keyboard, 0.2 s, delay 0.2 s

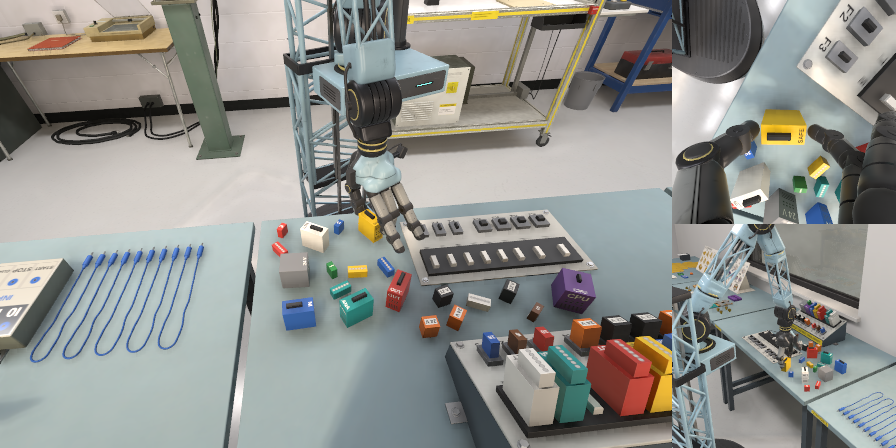R 68 529 593, 3 100 -4, 60 -5 -80, 66, tips 0 -46 176, 30 121 160, 0 43 178, -30 121 160. Camera 585, -2 68 73, 100 3 0

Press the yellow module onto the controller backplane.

-
